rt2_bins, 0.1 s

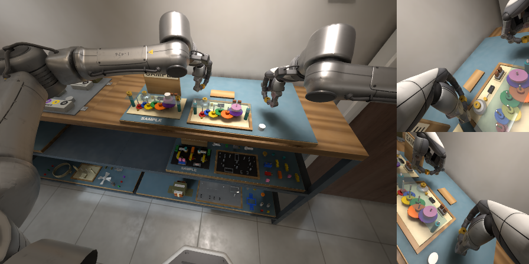R 620 -147 960, 0 0 -100, 95 30 0, 5, tips 17 37 122, 18 67 123, 7 49 68, -11 47 60. L 667 85 961, 1 0 -100, -93 38 -1, 5, tips 17 -37 122, 18 -67 123, 7 -49 68, -11 -46 60. Base. Camera 134 12 1297, 67 11 -74, 16 -99 0

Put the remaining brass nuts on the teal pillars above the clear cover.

0 123 142 129 127 128 135 254 128 128 128 128 128 128 128 128 128 128 128 128 112 131 129 128 128 124 255 128 128 128 128 128 128 128 128 128 128 128 128 128 128 128
